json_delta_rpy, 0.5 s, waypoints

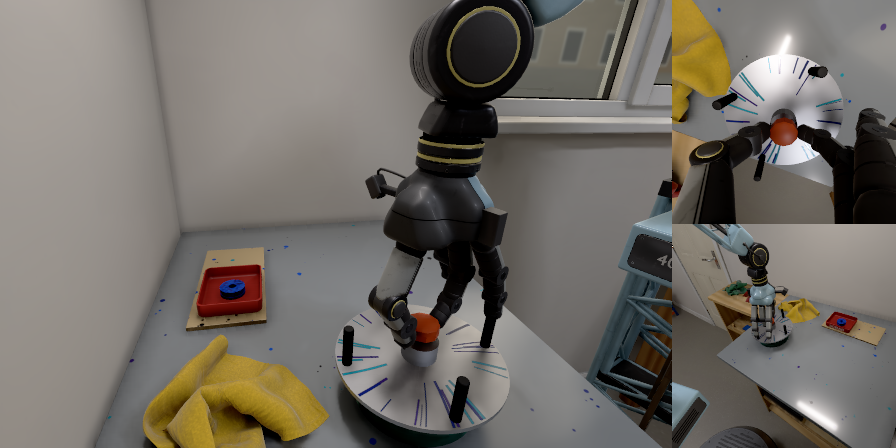R 577 -147 108, 0 0 -100, -99 -10 0, 32, tips 0 -29 175, 30 105 172, 0 26 177, -30 95 176. Camera 836 87 361, -47 -79 -38, -87 50 3

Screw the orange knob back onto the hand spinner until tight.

{"arm": {"position": {"x": -0.6, "y": 1.6, "z": -0.5}, "rotation": {"roll": 0.3, "pitch": -0.3, "yaw": 11.0}, "grip": 0.22, "thumb": {"thumb_x": 0.0, "thumb_y": -1.1, "thumb_z": 0.0}, "index": {"index_x": 0.0, "index_y": 1.0, "index_z": 0.0}, "middle": {"middle_x": 0.0, "middle_y": 1.1, "middle_z": 0.1}, "ring": {"ring_x": 0.0, "ring_y": 0.0, "ring_z": -0.9}}}
